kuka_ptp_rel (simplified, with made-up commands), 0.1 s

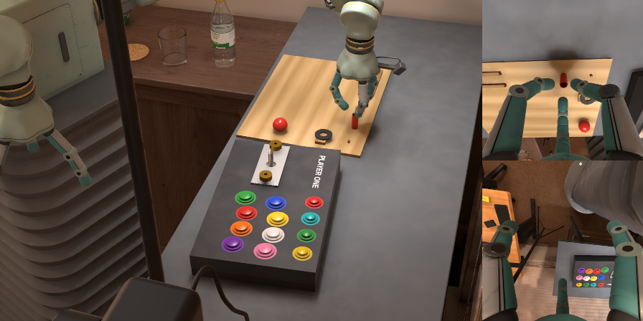R joints 103 42 -72 138 -107 125 146, 305 -168 274, 0 0 -100, 0 100 0, 142, tips 0 -82 147, 71 41 147, -71 41 147. L joints 101 76 -118 84 -111 88 -58, 423 566 67, -1 0 -100, 77 -63 -1, 30, tips 0 23 146, 20 -12 147, -20 -11 146. Torso joints 410. Base. Camera 1208 -625 1022, -55 57 -61, 74 67 -5

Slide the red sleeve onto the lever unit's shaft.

L: PTP_REL {A1 -0.07, A2 -0.12, A3 0.06, A4 0.10, A5 0.00, A6 -0.03, A7 0.23}
L: GRIP(30.4)
